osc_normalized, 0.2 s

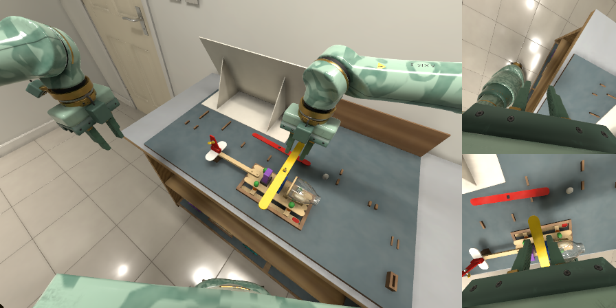R 455 -140 147, -2 1 -100, -50 -86 0, 30. L 422 336 185, 0 0 -100, 95 -30 0, 33. Base. Camera 143 7 514, 62 6 -78, 9 -100 0

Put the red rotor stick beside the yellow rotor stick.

[-0.002, 0.000, 0.011, 0.000, 0.000, 0.000, 0.46, 0.000, 0.000, 0.000, 0.000, 0.000, 0.000, 0.39, 0.000, 0.000, 0.000]
